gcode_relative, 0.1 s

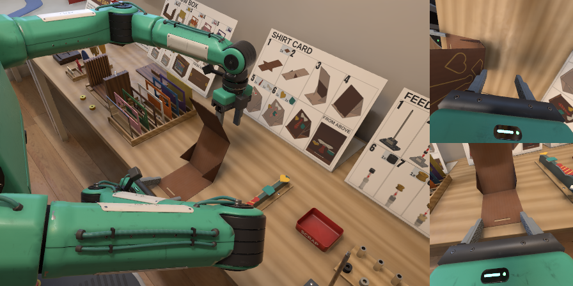R 410 17 16, 85 23 -47, 26 -96 0, 85. L 632 79 127, -13 -3 -99, 95 28 -13, 64. Base. Camera 266 -572 751, 33 65 -68, 90 -44 1

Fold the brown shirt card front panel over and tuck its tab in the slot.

T2 G91 G1 X-18.1 Y-4.9 Z0.7 A-1.1 B3.1 C0.2 S40.5
